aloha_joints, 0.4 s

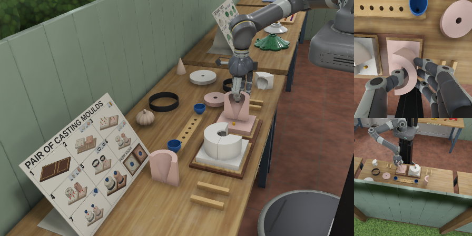R joints 57 101 74 131 -140 101 124, 421 87 962, -1 3 -100, 19 -98 -3, 17, tips 0 -22 175, 30 9 177, 0 18 177, -30 9 177. Torso joints 980. Base. Camera -64 1173 1619, 51 -67 -54, -82 -57 -7
[0.992, 1.768, 1.292, 2.294, -2.437, 1.768, 2.172, 0.11, 0.000, -0.022, 0.175, 0.030, 0.009, 0.177, 0.000, 0.018, 0.177, -0.030, 0.009, 0.177, 0.980, 0.000, 0.000, 0.000]

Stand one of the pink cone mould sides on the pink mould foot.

[0.994, 1.777, 1.274, 2.290, -2.449, 1.754, 2.176, 0.01, 0.000, -0.001, 0.166, 0.030, -0.002, 0.173, 0.000, 0.007, 0.174, -0.030, -0.003, 0.173, 0.980, 0.000, 0.000, 0.000]
